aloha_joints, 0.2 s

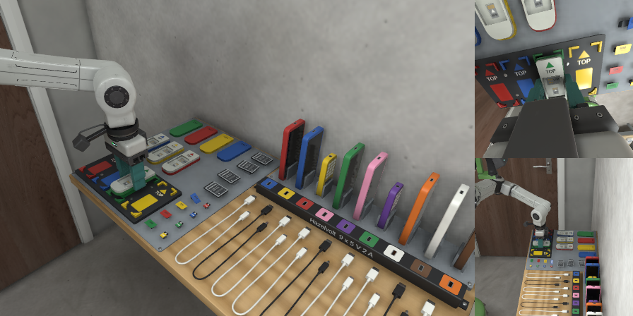R joints -85 75 109 105 -70 -76 -25, 672 188 34, 0 0 -100, 0 -100 0, 44. Torso joints 510. Base. Camera 364 -412 544, 61 54 -58, 67 -74 2
[-1.476, 1.312, 1.909, 1.833, -1.224, -1.326, -0.443, 0.47, 0.510, 0.000, 0.000, 0.000]

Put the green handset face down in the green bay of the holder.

[-1.476, 1.307, 1.912, 1.827, -1.218, -1.322, -0.441, 0.43, 0.510, 0.000, 0.000, 0.000]
